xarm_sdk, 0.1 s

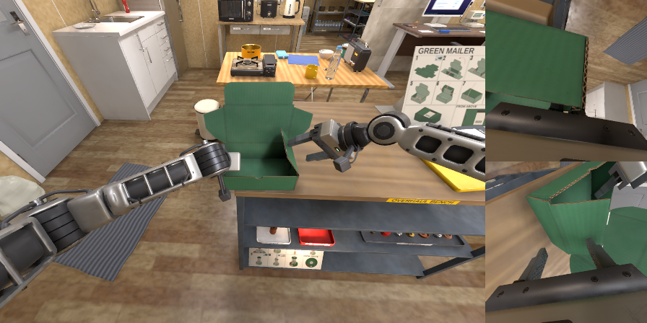R 521 -174 936, 43 59 -68, 3 75 66, 75. L 532 57 874, 68 -2 -74, 2 100 -1, 9. Base. Head 0 46. Camera 120 -1 1301, 70 0 -72, -1 -100 0
right.set_servo_cartesian([521.0, -173.5, 935.6, 135.9, 17.9, 161.1])
right.set_gripper_position(583)
left.set_servo_cartesian([532.0, 56.7, 874.4, -179.5, 42.6, 179.2])
left.set_gripper_position(69)
base.move(0.0, 0.0, 0.0)
head.move(-0.4, 45.7)

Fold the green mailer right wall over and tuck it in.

right.set_servo_cartesian([522.6, -151.2, 921.8, 138.5, 21.2, 159.9])
right.set_gripper_position(497)
left.set_servo_cartesian([531.9, 57.0, 872.7, -179.6, 42.1, 179.2])
left.set_gripper_position(0)
